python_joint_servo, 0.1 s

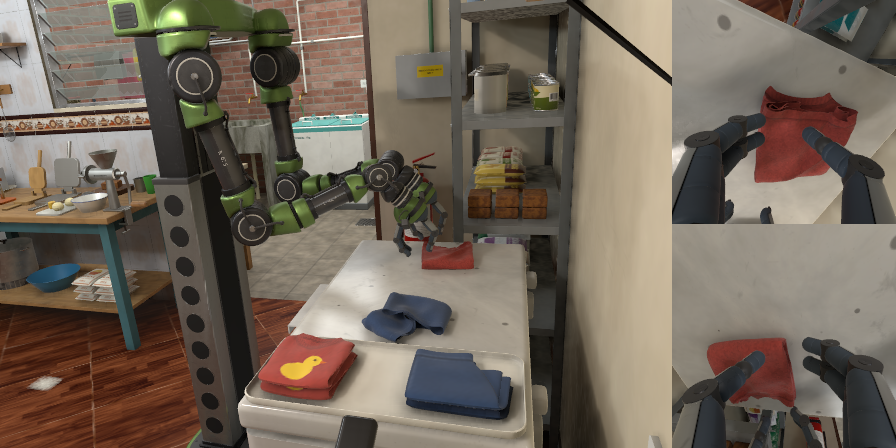R joints -30 6 102 -14 -62 -151, 536 31 74, 11 16 -98, -99 -8 -13, 40, tips 0 -29 145, 12 28 147, -12 28 146. L joints -7 -3 111 -13 -60 -156, 544 185 67, 19 -6 -98, 96 24 17, 40, tips 0 29 145, 12 -28 146, -12 -28 146. Torso joints 687. Base. Camera 790 -1316 598, -32 90 -30, 95 31 -9
right.servo_j([-0.527, 0.110, 1.786, -0.239, -1.088, -2.628])
right.gripper.move(0.040)
right.move_thumb(0.000, -0.029, 0.145)
right.move_index(0.012, 0.028, 0.147)
right.move_middle(-0.012, 0.028, 0.146)
left.servo_j([-0.114, -0.054, 1.946, -0.229, -1.045, -2.722])
left.gripper.move(0.040)
left.move_thumb(0.000, 0.029, 0.145)
left.move_index(0.012, -0.028, 0.146)
left.move_middle(-0.012, -0.028, 0.146)
torso.move(0.687)
base.move(0.000, 0.000, 0.000)

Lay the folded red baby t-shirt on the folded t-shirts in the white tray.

right.servo_j([-0.549, 0.150, 1.702, -0.241, -1.036, -2.619])
right.move_thumb(0.000, -0.030, 0.145)
left.servo_j([-0.108, -0.060, 1.934, -0.200, -1.038, -2.743])
